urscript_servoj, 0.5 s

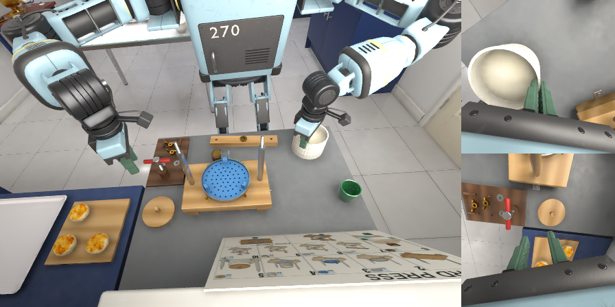R joints 103 57 -86 102 -95 89 -63, 494 -321 931, -1 -1 -100, 95 30 -1, 33. L joints 101 42 -110 119 -111 71 -51, 378 175 804, 0 0 -100, 73 -68 0, 4. Torso joints 445. Base. Camera 829 -61 1340, -63 -2 -77, 7 99 -8
servoj([1.8031, 0.9925, -1.4945, 1.7746, -1.6616, 1.5466, -1.0965]) # right
rq_move(178) # right
servoj([1.7713, 0.7360, -1.9140, 2.0782, -1.9301, 1.2429, -0.8917]) # left
rq_move(246) # left
set_torso([0.445])
set_base([0.000, 0.000, 0.0000])

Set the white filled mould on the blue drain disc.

servoj([1.8026, 0.9943, -1.4944, 1.7760, -1.6616, 1.5458, -1.0970]) # right
servoj([1.8041, 0.7351, -1.8786, 2.1050, -1.8848, 1.2838, -0.8434]) # left
rq_move(255) # left
set_base([0.000, 0.000, -0.0003])
